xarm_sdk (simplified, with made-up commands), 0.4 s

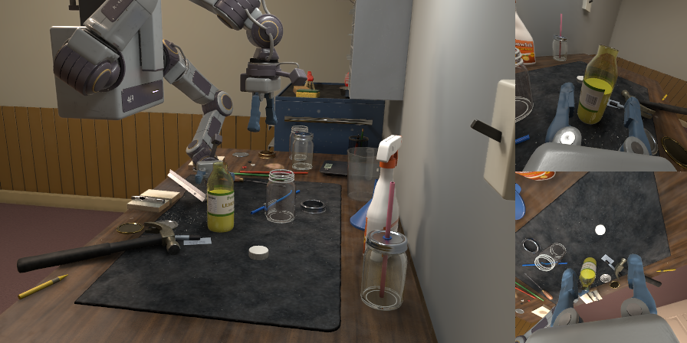R 423 -218 307, 0 0 -100, -26 -96 0, 72. L 266 -10 117, 40 -92 1, -92 -40 0, 72. Base. Camera 570 -1164 483, -16 95 -28, 99 17 1
right.set_servo_cartesian([422.7, -218.0, 307.3, 179.8, -0.1, -15.2])
right.set_gripper_position(850)
left.set_servo_cartesian([265.8, -9.5, 116.6, 2.7, -89.6, 111.1])
left.set_gripper_position(850)
base.move(0.0, 0.0, 0.0)

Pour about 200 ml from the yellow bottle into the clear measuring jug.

right.set_servo_cartesian([422.6, -218.2, 307.3, 179.9, -0.2, -15.3])
left.set_servo_cartesian([267.6, -15.4, 111.0, 6.9, -89.9, 106.9])
base.move(-0.1, 0.2, 0.0)
